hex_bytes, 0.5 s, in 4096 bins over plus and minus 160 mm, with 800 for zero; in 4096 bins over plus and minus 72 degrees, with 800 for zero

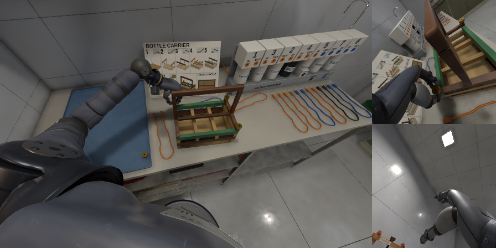R 137 -264 270, 23 2 97, -5 -100 3, 96, tips 15 -12 123, 21 106 124, 4 106 125, -13 107 122, -28 104 102. L -57 501 482, 0 100 1, -93 1 -37, 19, tips 15 -28 124, 24 -61 126, 6 -61 126, -10 -42 58, -21 -41 53. Base. Head 25 55. Camera 643, 0 82 57, 100 0 0

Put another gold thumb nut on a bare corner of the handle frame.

8008008008008008000008008008008008008008008008008008008008008008007FA7F6817800800800C957F487881A8137A78128027BC80A800800800800800800800800800800800
